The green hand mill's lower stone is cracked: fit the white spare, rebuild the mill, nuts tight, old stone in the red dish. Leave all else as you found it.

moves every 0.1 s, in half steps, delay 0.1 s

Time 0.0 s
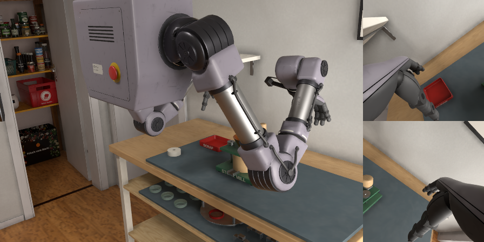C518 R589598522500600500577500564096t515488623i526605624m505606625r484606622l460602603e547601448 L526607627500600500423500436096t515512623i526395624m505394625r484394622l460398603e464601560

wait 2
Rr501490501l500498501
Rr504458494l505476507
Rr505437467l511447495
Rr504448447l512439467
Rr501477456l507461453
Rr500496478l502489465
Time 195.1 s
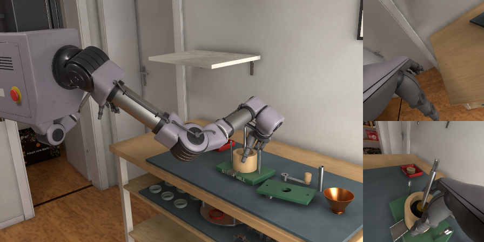C518 R551640566462592512526498597092t514495625i526602625m505603626r488543556l472540551e497597492 L401626678500600500443500418096t515512623i526395624m505394625r484394622l460398603e358620596

Rr500498507l500499504
Rr500499506l500499505
Rr500500504
R500492500t500499500l500499504
R500480500r500500501
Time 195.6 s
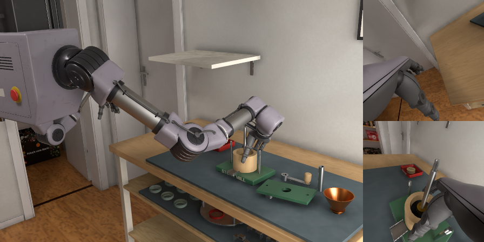C518 R551640566462592512526498597096t515488623i526605624m505606626r489540565l473538558e498597492 L401626678500600500443500418096t515512623i526395624m505394625r484394622l460398603e358620596

R502456498
R504430494
R515422479500504500500
R529442451498510500500
R540470426498514500500
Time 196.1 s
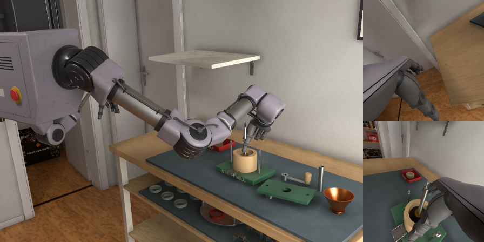C518 R553625564463592512528498596096t515488623i526605624m505606626r489540566l473538560e502590484 L401626678500600500443500418096t515512623i526395624m505394625r484394622l460398603e358620596

R547496410498516498500
R551516407498518498500
R551534409498518498500
R547546414498518498500
R544556418498516498500
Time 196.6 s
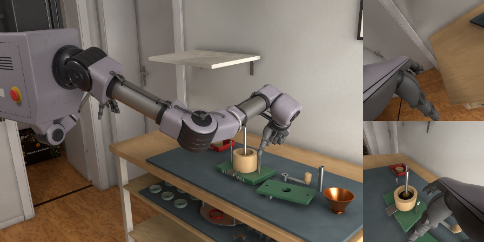C518 R564626543466593516541500591096t515488623i526605624m505606626r489540566l473538560e503581471 L401626677500600500443500418096t515512623i526395624m505394625r484394622l460398603e358620596

R544560420498516498500
R544562422498514498500
R538554432496514496500
R531544446496510498500
R520530461498508498500
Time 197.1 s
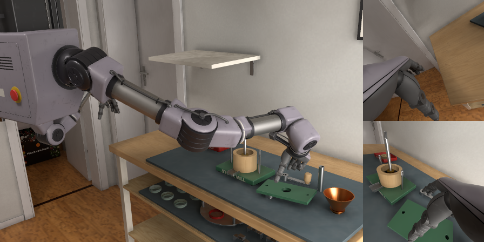C518 R577642522470594519554500584096t515488623i526605624m505606626r489540566l473538560e503581472 L401626678500600500443500418096t515512623i526395624m505394625r484394622l460398603e358620596

R513520477
R507510486
R504504496
R502502498
hold
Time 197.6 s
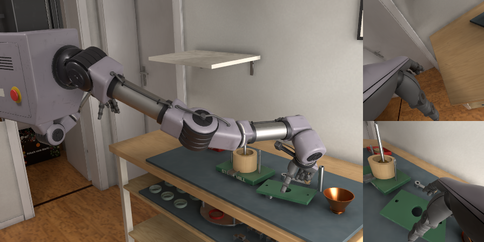C518 R579646517471594519556500583096t515488623i526605624m505606626r489540566l473538560e504581475 L401626678500600500443500418096t515512623i526395624m505394625r484394622l460398603e358620596

hold
R500500500
R500500500500502500500
hold
hold
hold
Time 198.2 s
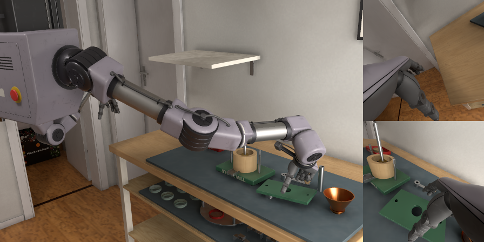C518 R579646517471594519556500583096t515488623i526605624m505606626r489540566l473538560e504582474 L401626677500600500443500418096t515512623i526395624m505394625r484394622l460398603e358620596

hold
Rr500499505l500500501
Rr500502527l501498514
Rr498529551l499510538
Rr496557549l492542547
Rr495558528l487563529
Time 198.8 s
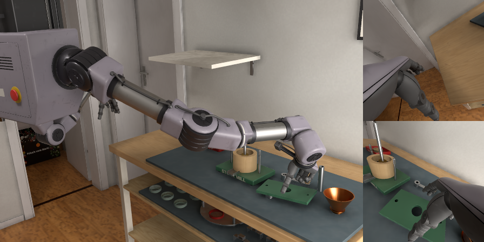C518 R579646517471594519556500583096t515488623i526605624m505606626r489551607l473539587e504581474 L401626678500600500443500418096t515512623i526395624m505394625r484394622l460398603e358620596

Rr497535507l490550507
Rr498517498l494526494
Rr499510498l498509496
R500506502
R498516502r500503500l499503499
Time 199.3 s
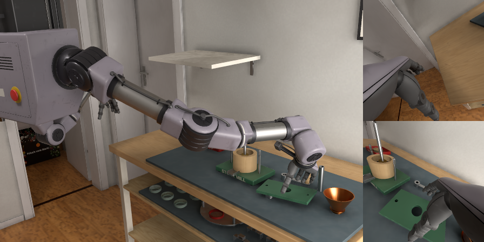C518 R579646517471594519556500583096t515488623i526605624m505606626r484605622l461600604e504582475 L401626678500600500443500418096t515512623i526395624m505394625r484394622l460398603e358620596

R496526504
R496532502
R498530500
R500522500
R502512500
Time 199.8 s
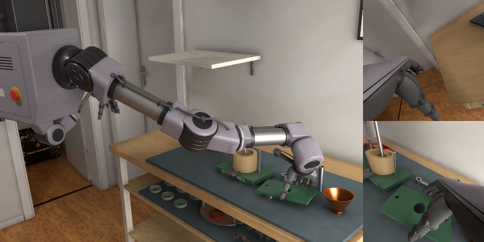C518 R578653518471594520556500583096t515488623i526605624m505606626r484606622l461600604e504584480 L401626678500600500443500418096t515512623i526395624m505394625r484394622l460398603e358620596

hold
R500504500l500502499
hold
Rl499502499
hold
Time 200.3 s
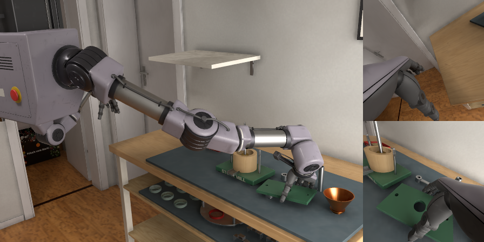C518 R579654518472594519556500583096t515488623i526605624m505606626r484606622l460602603e504584481 L401626678500600500443500418096t515512623i526395624m505394625r484394622l460398603e358620596

hold
hold
Rl500499500
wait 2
Rl500499501
Rl500498501
Rl500499501
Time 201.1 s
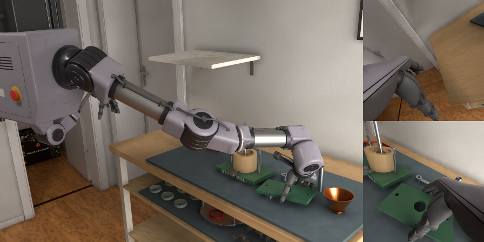C518 R579654518471594519556500583096t515488623i526605624m505606626r484606622l460602603e504584481 L401626678500600500443500418096t515512623i526395624m505394625r484394622l460398603e358620596

hold
Rl500501500
Rl500501500
hold
hold
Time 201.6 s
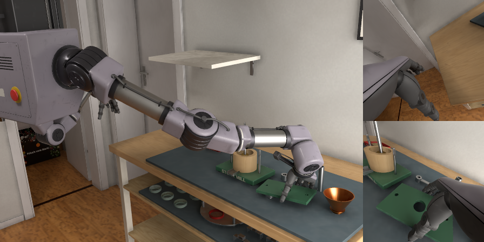C518 R579654518471594519556500583096t515488623i526605624m505606626r484606622l460602603e504584481 L401626678500600500443500418096t515512623i526395624m505394625r484394622l460398603e358620596

hold
hold
Rt500506501i500496501m500499499r500499500l500499501
Rt500509502i499493501m500496500r500495500l501497502
Rt500509501i499493501m500492500r501492500l501494503
Rt500502501i500498500m500495500r501490500l500501500
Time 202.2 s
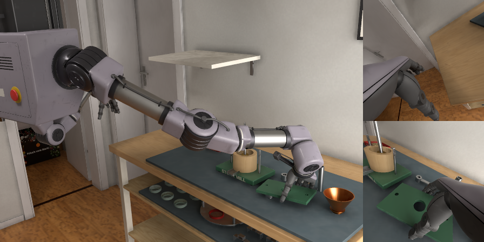C518 R579654518471594519556500583094t515492624i525600625m505602625r484601622l461600604e504584481 L401626678500600500443500418096t515512623i526395624m505394625r484394622l460398603e358620596

Ri500501500m500495500r500496500
Rm500495500r500496500
Rt500514502i499493501m500498500r500497500
R500500500t500527503i499486502m500495500l500499500
Rt501538501i499481502m500492500l500499501
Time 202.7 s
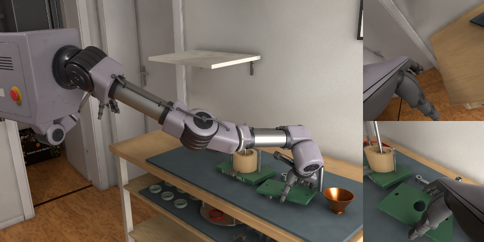C518 R579654518471594519556500583092t515492624i525600625m505598625r485595622l460602603e504584481 L401626678500600500443500418096t515512623i526395624m505394625r484394622l460398603e358620596

R500498500500502500500i499481502m500490500r500495500
Ri499480502
Rm500489500l500498501
Rr500494501
R500496500
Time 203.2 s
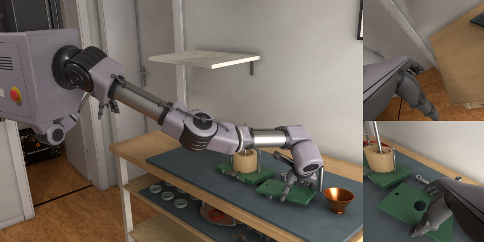C518 R579654518471594519557500582089t515495625i525600625m505598625r485595622l460601603e504584480 L401626678500600500443500418096t515512623i526395624m505394625r484394622l460398603e358620596

R500494500
R502492498
R502488500
R502478500
R502464500
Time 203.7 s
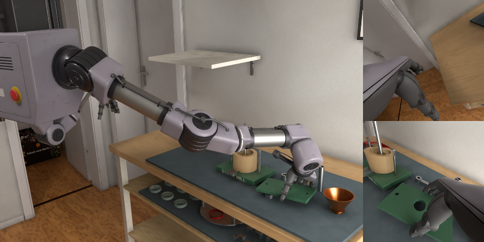C518 R578653518471594519557500582089t515495625i525600625m505598625r485595622l460601603e504584479 L401626678500600500443500418096t515512623i526395624m505394625r484394622l460398603e358620596

R504434504
R501408514500502500500
R498396534500504500500
R493400556500506500500
R490406570502508500500
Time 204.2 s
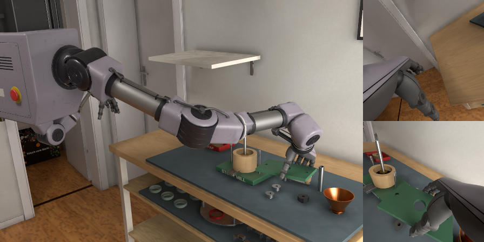C518 R578631524472594519559501581089t515495625i525600625m505598625r485594622l460601603e504575465 L401626677500600500443500418096t515512623i526395624m505394625r484394622l460398603e358620596

R490410574502510502500
R492408574502508502500
R492410574502508500500
R488412575502508500500
R482418575502510502500
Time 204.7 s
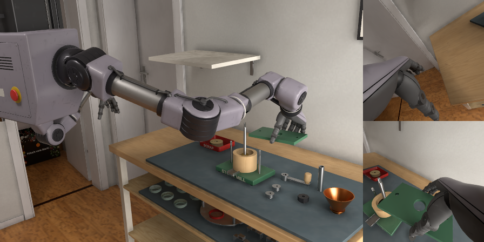C518 R575608543474594522565500576089t515495625i525600625m505598625r485594622l460601603e506572468 L401626678500600500443500418096t515512623i526395624m505394625r484394622l460398603e358620596

R462432576502510502500
R440452577502510500500
R420478572502512500500
R413500563502512502500
R430530544502508502500
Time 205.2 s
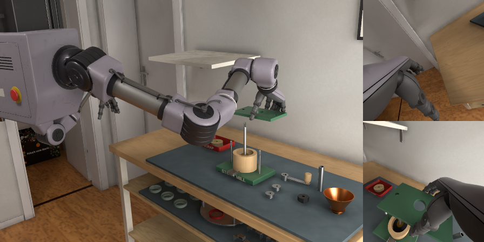C518 R559599562476594525573500569089t515495625i525600625m505598625r485594622l460601603e504578470 L401626678500600500443500418096t515512623i526395624m505394625r484394622l460398603e358620596

R454560528502504502500
R477590513502502502500
R492600504
R500596500
R502578500
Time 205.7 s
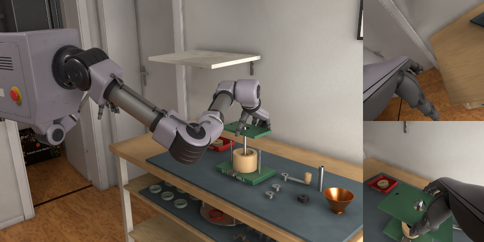C518 R552620566475593527574500567089t515495625i525600625m505598625r485594622l460601603e496592472 L401626677500600500443500418096t515512623i526395624m505394625r484394622l460398603e358620596

R502552500
R502528500
R502510500
R502504500
Rt501533501i499479502r500495500
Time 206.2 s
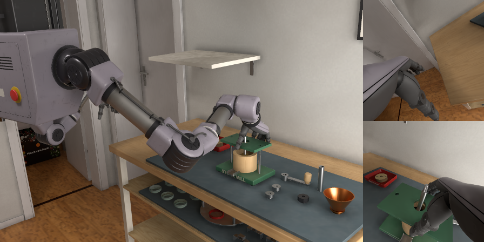C518 R552628566475593527574500567089t515495625i525600625m505598625r485594622l460601603e493597474 L401626678500600500443500418096t515512623i526395624m505394625r484394622l460398603e358620596

hold
hold
hold
R502500498502496502500
R502502498
R502504500
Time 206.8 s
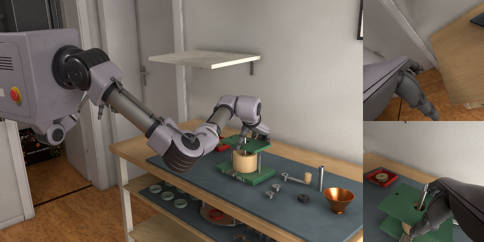C518 R552629565474593527573500569089t515495624i525599625m505598625r485594622l460601603e494596474 L401626678500600500443500418096t515512623i526395624m505394625r484394622l460398603e358620596

R500506500
R500508500
R502508498
R502508500
R500508500t503533501i499480502m500490500l499499500
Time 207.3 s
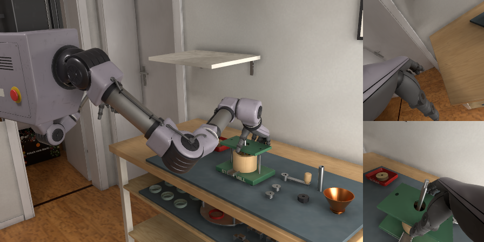C518 R552631565474593527573500569089t514495624i525599625m505598625r485594622l460601604e493597475 L401626678500600500443500418096t515512623i526395624m505394625r484394622l460398603e358620596

R500506500
R502504500
Ri499480502r500494501l500496502
Ri499480502l501492504
hold
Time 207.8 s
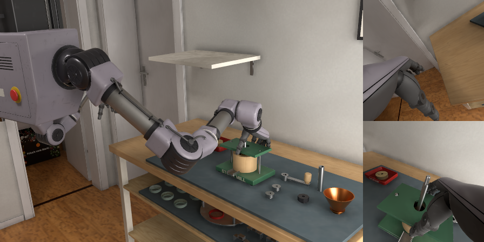C518 R552633565474593527573501569089t515495624i525599625m505597625r485594622l461599604e492598475 L401626677500600500443500418096t515512623i526395624m505394625r484394622l460398603e358620596

hold
Ri499481502r500496500l500496502
Ri499481502l498505498
Ri499481502r500496500l498504498
R502498502500500500500i499481502m500491500r500496500l498502499
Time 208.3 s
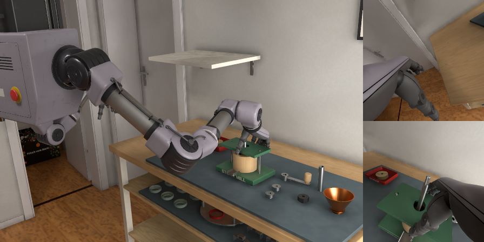C518 R552633565474593527573500569089t516494624i525599625m505597626r485594622l460601603e492598475 L401626677500600500443500418096t515512623i526395624m505394625r484394622l460398603e358620596

hold
Ri499481502l499498501
R502496500
R502498500t501536501m500492500r500496500
R502504500
R502512500
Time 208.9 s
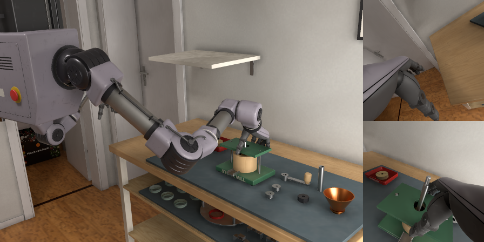C518 R552633566474593527572500569089t515494624i525599625m505597626r485594622l460602603e492598476 L401626677500600500443500418096t515512623i526395624m505394625r484394622l460398603e358620596

R502516500
R502514500
R502516500
R500516500
hold
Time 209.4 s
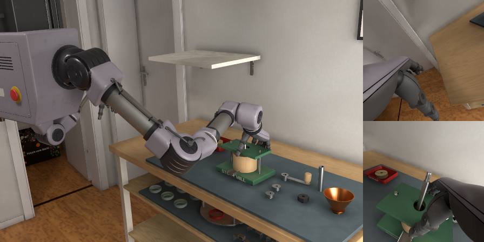C518 R553635566474593527572500569088t516494624i525598625m505595626r485592622l460602603e492599476 L401626677500600500443500418096t515512623i526395624m505394625r484394622l460398603e358620596

R498514500
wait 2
R498510500
R496506500
R496504498
R496504498
hold
Rt501535501m500492500r500495500
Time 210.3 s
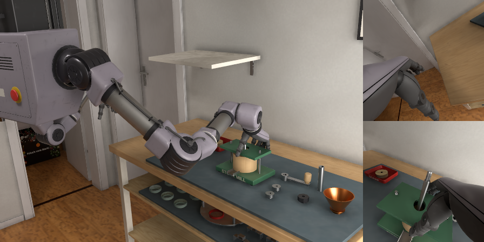C518 R552635565474593527572501569088t515495624i525599625m505596626r485594622l460603603e491599475 L401626678500600500443500418096t515512623i526395624m505394625r484394622l460398603e358620596

hold
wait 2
R500500500
R500504500t503535501
R502506500
R502504500
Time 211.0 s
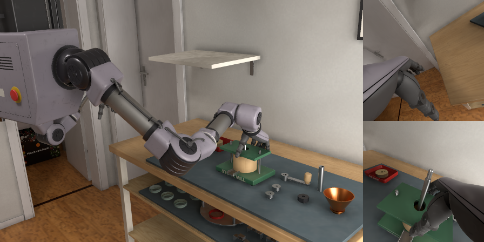C518 R552636565474593527572500569088t515495624i525599625m505596626r485593622l460603603e491599475 L401626678500600500443500418096t515512623i526395624m505394625r484394622l460398603e358620596

R500502500
hold
hold
hold
hold
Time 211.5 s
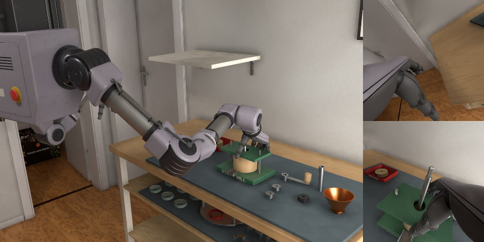C518 R552637565474593527572501569088t516495625i525599625m505596626r485593622l460602603e491600476 L401626678500600500443500418096t515512623i526395624m505394625r484394622l460398603e358620596

hold
R500500500t501517502i499490502m500496500r500498500l500499501
Rt499500500i500500501m500499500r500500501l500499500
Rt500499500i500501500m500501500r500501500l500499500
Rl500501500
Rt500501501i500501500m500501500r500501500l500501500
Rt500501501m500501500r500502500
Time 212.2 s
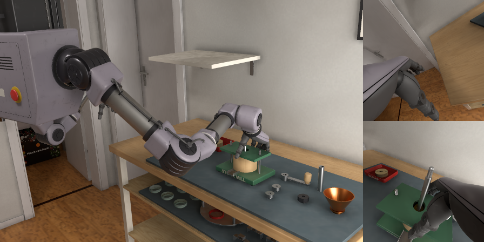C518 R552637566474593527572500569093t516491624i525601625m505598626r485594622l460601603e491600476 L401626678500600500443500418096t515512623i526395624m505394625r484394622l460398603e358620596

Rt500498499i500504499m500505500r500505500
R500502500t500497499i500504499m500509500r499510500
Rm500508499
Rt499498500i500501500m500504500r499506500
Rm500500499
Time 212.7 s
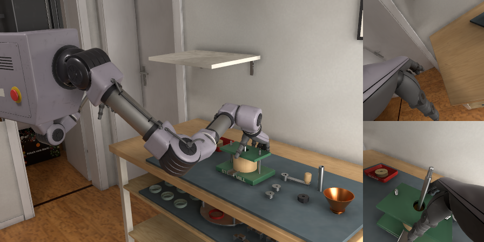C518 R552637565474593527572500569096t516488623i526606624m505607626r484605622l460602603e491600476 L401626678500600500443500418096t515512623i526395624m505394625r484394622l460398603e358620596

Rt499500500m500499500
R498494500
R498478500
R500452500
R502422498
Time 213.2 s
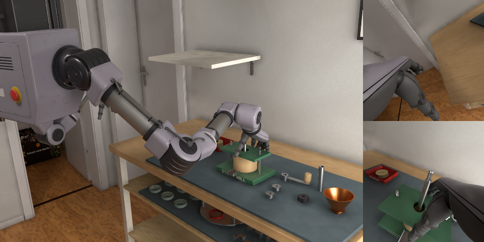C518 R552632565474593527573501569096t515488623i526606624m505606625r484606622l460601604e492598475 L401626678500600500443500418096t515512623i526395624m505394625r484394622l460398603e358620596

R511416487
R520436467
R531470446
R542504428
R542522430
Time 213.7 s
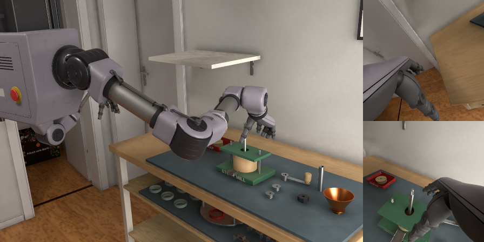C518 R558620555474593527572501569096t515487623i526606624m505606625r484606622l460601604e500579462 L401626678500600500443500418096t515512623i526395624m505394625r484394622l460398603e358620596

R531520450
R518514471
R507506488
hold
hold
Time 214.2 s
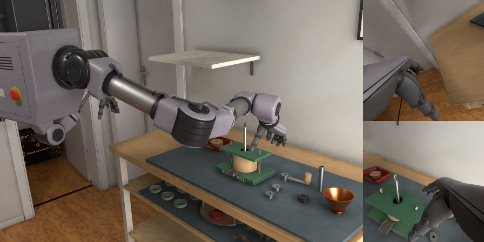C518 R562623548474593527573500569096t515487623i526606624m505606625r484606622l460601604e501573459 L401626678500600500443500418096t515512623i526395624m505394625r484394622l460398603e358620596

hold
hold
hold
R498502500
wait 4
Rr501492501l500499500
Rr503462496l504480506
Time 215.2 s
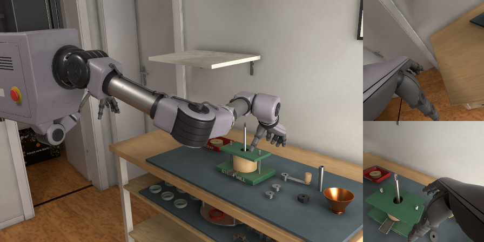C518 R562623548474593527573500569096t515487623i526606624m505606625r484605622l461601604e501573459 L401626678500600500443500418096t515512623i526395624m505394625r484394622l460398603e358620596

Rr505437470l510451497
Rr504446450l512440470
Rr501473454l508460452
Rr500495472l502485462
Rr500500490
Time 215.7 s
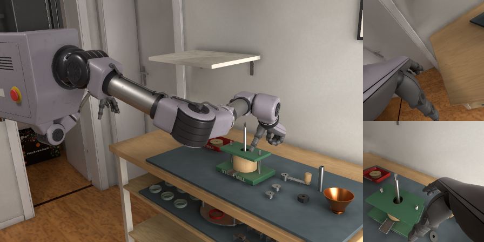C518 R562623548474593527573500569096t515488623i526606624m505606625r489540571l473537566e501573459 L401626678500600500443500418096t515512623i526395624m505394625r484394622l460398603e358620596

Rr500500495l500500495
R502500496500494498500t500503501i500497501m500497500l500501496
R504502492498486494500t500507502i499493501m500493500
R509504486496478492500t500510501i499490501m500490500
R511506483497472488500t500511501i499490500m500489500
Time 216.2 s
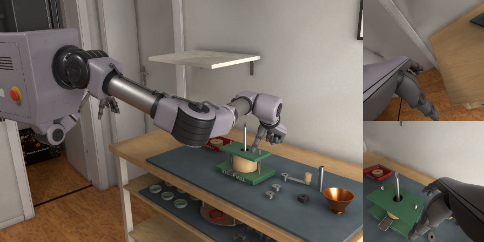C518 R563624547475594525568499573094t515492624i525600626m505601625r489540566l473538559e501573459 L401626678500600500443500418096t515512623i526395624m505394625r484394622l460398603e358620596

R513510481497468486500t500511500i499490500m500489500
R513514479495466486500t500510500i499490500m500489500
R511518481495466488500t500510500i499490500m500489500
R509520482495468488500t500511500i499490500m500489500
R509524482495470488500t500510500i499491500m500495500
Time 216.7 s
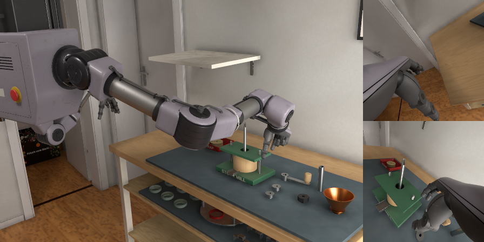C518 R566628541481597513541496591058t515510625i524582626m505582625r489540566l473538559e502577464 L401626678500600500443500418096t515512623i526395624m505394625r484394622l460398603e358620596

R509530482495470488500t500503500i500495500m500495500
R511538483495468486500t500502500i500497500m500496500
R511546481495466486500t500499500m500499500
R511550481495466486500t500508499i500495499m500497499r500500499l500500499
R509550480495468486500t500501500i500499500m500499500r500501500l500499500
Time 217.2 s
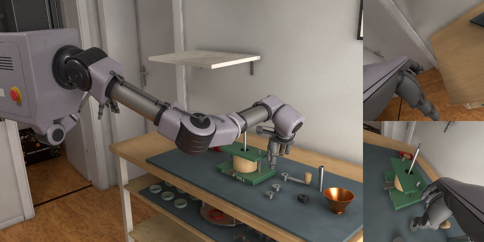C518 R570638536490599505513496599046t515516625i523576625m505577625r489540566l473538559e502584473 L401626678500600500443500418096t515512623i526395624m505394625r484394622l460398603e358620596

R509546480495468486500t500504500i500498500m500497500r500501500
R509542482495472488500t500499500i500502500m500500501r500500501l500500501
R509534486497476490500m500501500
R505524490496484494500m500501500
R502514494498490496500
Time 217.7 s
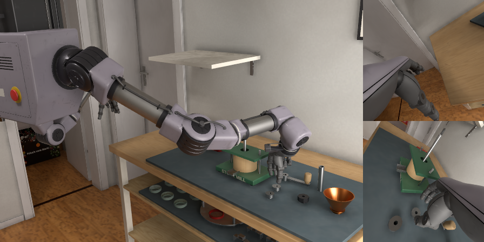C518 R572648532499600501490499600044t515518624i523576625m505576625r489540567l473538560e503588482 L401626678500600500443500418096t515512623i526395624m505394625r484394622l460398603e358620596

R502508496
hold
hold
hold
R500510500
R500522500
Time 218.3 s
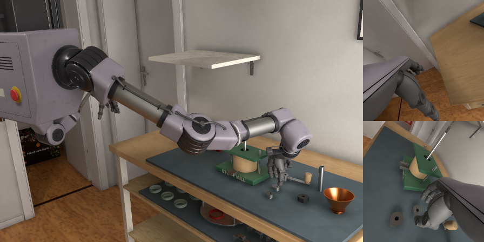C518 R572650531500600501488499599044t515518624i523576625m505576625r489540567l473538560e503588483 L401626678500600500443500418096t515512623i526395624m505394625r484394622l460398603e358620596

R498530500
R498528500
R500522498
R500516498
R502508500
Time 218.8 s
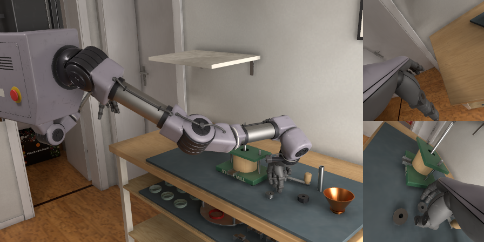C518 R572656531499600501488499599044t515518624i523576625m505576625r489540567l473538560e502590487 L401626678500600500443500418096t515512623i526395624m505394625r484394622l460398603e358620596

R500504500
hold
hold
hold
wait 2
R502500502498500500500t500502500i500499500m500498500
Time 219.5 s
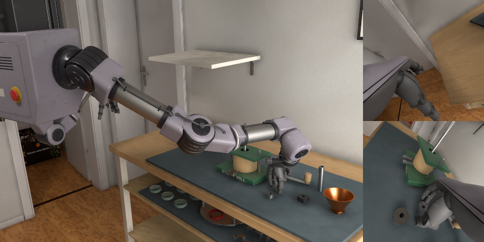C518 R572657531500600501488499599044t515518624i523576625m505576625r489540567l473538560e502590488 L401626678500600500443500418096t515512623i526395624m505394625r484394622l460398603e358620596

Rt500505500i500495500m500495500
R502500504t500509500i499492500m500491500
Rt500511500i499490500m500489500
Rt500504500i500496500m500495500
Rt500504500i500496500m500496500
